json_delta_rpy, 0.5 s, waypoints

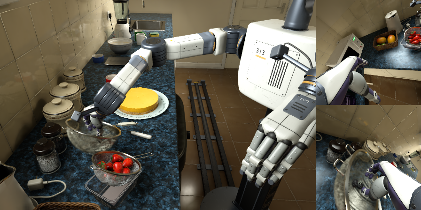R 683 -268 144, -3 -9 -100, 18 -98 8, 35, tips 15 22 124, 24 72 125, 6 72 125, -10 40 66, -21 39 59. L 501 253 350, 0 0 -100, -100 0 0, 96, tips 15 12 123, 21 -106 124, 4 -106 125, -13 -107 122, -28 -104 102. Base. Camera 849 399 665, -46 -71 -53, -84 54 1

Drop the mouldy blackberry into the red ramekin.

{"right": {"position": {"x": -2.0, "y": -4.8, "z": -49.5}, "rotation": {"roll": 0.0, "pitch": 0.0, "yaw": -0.3}, "grip": 0.37, "thumb": {"thumb_x": 0.1, "thumb_y": -0.3, "thumb_z": 0.1}, "index": {"index_x": 0.0, "index_y": 0.2, "index_z": 0.0}, "middle": {"middle_x": 0.0, "middle_y": 0.2, "middle_z": 0.1}, "ring": {"ring_x": -0.1, "ring_y": 0.1, "ring_z": 0.2}, "little": {"little_x": 0.2, "little_y": 0.0, "little_z": -0.8}}, "left": {"position": {"x": -0.2, "y": -0.4, "z": 0.0}}}
